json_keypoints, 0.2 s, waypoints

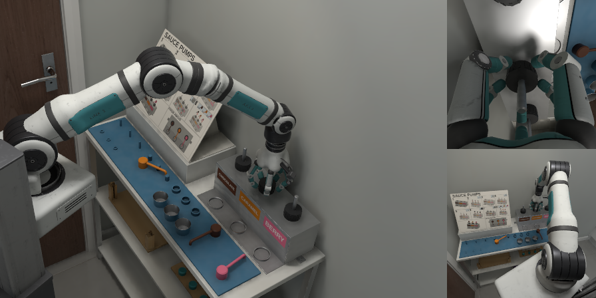R 605 -393 157, 0 0 -100, -15 99 0, 59, tips 0 -37 147, 36 -11 147, 22 30 147, -22 30 146, -35 -11 147. Base. Camera -564 -906 1330, 66 39 -64, 57 -82 9
{"arm": {"points": [605.0, -392.6, 277.4, 610.6, -431.5, 157.4, 598.7, -353.6, 157.4], "thumb": [0.0, -37.0, 146.7], "index": [35.6, -11.2, 146.6], "middle": [22.2, 30.5, 146.8], "ring": [-21.7, 30.5, 146.4], "little": [-35.1, -11.4, 146.6]}, "base": [0.0, 0.0, 0.000]}

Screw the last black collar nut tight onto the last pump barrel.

{"arm": {"points": [605.3, -392.7, 278.1, 624.3, -422.0, 158.1, 585.4, -363.6, 158.2], "thumb": [0.0, -32.0, 146.7], "index": [30.6, -10.2, 146.6], "middle": [19.2, 26.5, 146.8], "ring": [-19.7, 26.5, 146.4], "little": [-30.1, -9.4, 146.6]}, "base": [0.0, 0.2, 0.000]}
